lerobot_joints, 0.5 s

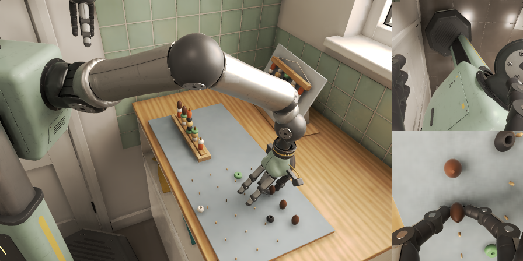R joints 36 127 -82 92 -51 28 -57, 104 -745 37, -2 3 -100, -57 82 3, 16, tips 0 -18 144, 23 95 135, 0 15 145, -23 96 135. L joints 162 -11 -95 82 -65 85 -127, 226 -169 410, -22 3 -98, -82 -55 17, 126, tips 0 76 145, 23 -74 147, 0 -74 147, -23 -74 147. Torso joints 684. Camera -516 -631 728, 77 15 -63, 20 -98 1
{"right_j1.pos": 35.7, "right_j2.pos": 126.7, "right_j3.pos": -81.9, "right_j4.pos": 92.4, "right_j5.pos": -50.6, "right_j6.pos": 28.3, "right_j7.pos": -56.9, "right_grip.pos": 12, "right_thumb_x.pos": 0.0, "right_thumb_y.pos": -18.0, "right_thumb_z.pos": 144.2, "right_index_x.pos": 23.0, "right_index_y.pos": 95.1, "right_index_z.pos": 135.4, "right_middle_x.pos": 0.0, "right_middle_y.pos": 15.3, "right_middle_z.pos": 145.5, "right_ring_x.pos": -23.0, "right_ring_y.pos": 95.8, "right_ring_z.pos": 135.0, "left_j1.pos": 161.7, "left_j2.pos": -11.5, "left_j3.pos": -95.1, "left_j4.pos": 81.9, "left_j5.pos": -65.1, "left_j6.pos": 84.6, "left_j7.pos": -126.7, "left_grip.pos": 100, "left_thumb_x.pos": 0.0, "left_thumb_y.pos": 75.7, "left_thumb_z.pos": 144.9, "left_index_x.pos": 23.0, "left_index_y.pos": -74.1, "left_index_z.pos": 146.5, "left_middle_x.pos": 0.0, "left_middle_y.pos": -74.1, "left_middle_z.pos": 146.5, "left_ring_x.pos": -23.0, "left_ring_y.pos": -74.1, "left_ring_z.pos": 146.5, "t1.pos": 683.8}

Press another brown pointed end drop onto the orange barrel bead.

{"right_j1.pos": 33.7, "right_j2.pos": 130.1, "right_j3.pos": -78.0, "right_j4.pos": 93.2, "right_j5.pos": -53.1, "right_j6.pos": 31.2, "right_j7.pos": -57.6, "right_grip.pos": 1, "right_thumb_x.pos": 0.0, "right_thumb_y.pos": -10.9, "right_thumb_z.pos": 141.9, "right_index_x.pos": 23.0, "right_index_y.pos": 82.4, "right_index_z.pos": 143.4, "right_middle_x.pos": 0.0, "right_middle_y.pos": 4.3, "right_middle_z.pos": 141.6, "right_ring_x.pos": -23.0, "right_ring_y.pos": 85.1, "right_ring_z.pos": 142.4, "left_j1.pos": 161.7, "left_j2.pos": -11.5, "left_j3.pos": -95.1, "left_j4.pos": 81.9, "left_j5.pos": -65.1, "left_j6.pos": 84.6, "left_j7.pos": -126.7, "left_grip.pos": 100, "left_thumb_x.pos": 0.0, "left_thumb_y.pos": 75.7, "left_thumb_z.pos": 144.9, "left_index_x.pos": 23.0, "left_index_y.pos": -74.1, "left_index_z.pos": 146.5, "left_middle_x.pos": 0.0, "left_middle_y.pos": -74.1, "left_middle_z.pos": 146.5, "left_ring_x.pos": -23.0, "left_ring_y.pos": -74.1, "left_ring_z.pos": 146.5, "t1.pos": 683.8}
